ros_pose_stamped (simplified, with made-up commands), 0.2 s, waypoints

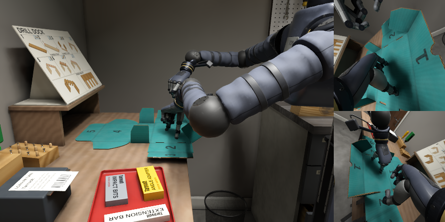R 487 -214 94, 6 11 -99, 43 89 13, 23, tips 16 20 106, 16 74 107, 6 43 74, -10 40 66, -22 39 59. L 496 -77 -5, 17 10 -98, -57 82 -2, 60, tips 11 6 124, 13 -91 127, 6 -45 63, -10 -43 56, -22 -42 51. Base. Camera 333 835 339, 19 -94 -27, -98 -20 0
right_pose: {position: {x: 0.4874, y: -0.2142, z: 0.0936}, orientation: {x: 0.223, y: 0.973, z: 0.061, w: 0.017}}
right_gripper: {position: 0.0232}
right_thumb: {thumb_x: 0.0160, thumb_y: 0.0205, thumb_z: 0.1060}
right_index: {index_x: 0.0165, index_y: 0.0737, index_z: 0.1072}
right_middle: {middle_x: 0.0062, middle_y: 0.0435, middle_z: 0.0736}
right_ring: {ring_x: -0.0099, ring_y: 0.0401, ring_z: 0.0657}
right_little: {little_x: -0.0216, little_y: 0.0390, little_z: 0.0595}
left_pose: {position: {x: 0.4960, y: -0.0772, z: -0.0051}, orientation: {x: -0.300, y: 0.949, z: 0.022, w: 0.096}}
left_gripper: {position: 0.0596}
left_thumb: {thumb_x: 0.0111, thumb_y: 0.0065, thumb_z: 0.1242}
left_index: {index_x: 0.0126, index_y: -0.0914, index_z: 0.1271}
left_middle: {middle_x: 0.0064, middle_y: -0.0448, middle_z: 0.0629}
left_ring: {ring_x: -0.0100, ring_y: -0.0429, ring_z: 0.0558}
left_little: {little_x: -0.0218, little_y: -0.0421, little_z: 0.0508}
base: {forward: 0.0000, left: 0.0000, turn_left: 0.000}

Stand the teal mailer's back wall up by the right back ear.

right_pose: {position: {x: 0.5297, y: -0.2421, z: 0.1114}, orientation: {x: 0.150, y: 0.987, z: 0.049, w: 0.010}}
right_gripper: {position: 0.0195}
right_thumb: {thumb_x: 0.0170, thumb_y: 0.0235, thumb_z: 0.1060}
right_index: {index_x: 0.0175, index_y: 0.0697, index_z: 0.1062}
right_middle: {middle_x: 0.0062, middle_y: 0.0435, middle_z: 0.0726}
right_ring: {ring_x: -0.0099, ring_y: 0.0401, ring_z: 0.0647}
right_little: {little_x: -0.0206, little_y: 0.0390, little_z: 0.0585}
left_pose: {position: {x: 0.4957, y: -0.0735, z: -0.0237}, orientation: {x: -0.297, y: 0.950, z: 0.026, w: 0.090}}
left_gripper: {position: 0.0449}
left_thumb: {thumb_x: 0.0149, thumb_y: -0.0098, thumb_z: 0.1269}
left_index: {index_x: 0.0158, index_y: -0.0829, index_z: 0.1282}
left_middle: {middle_x: 0.0064, middle_y: -0.0448, middle_z: 0.0628}
left_ring: {ring_x: -0.0102, ring_y: -0.0432, ring_z: 0.0561}
left_little: {little_x: -0.0215, little_y: -0.0421, little_z: 0.0509}
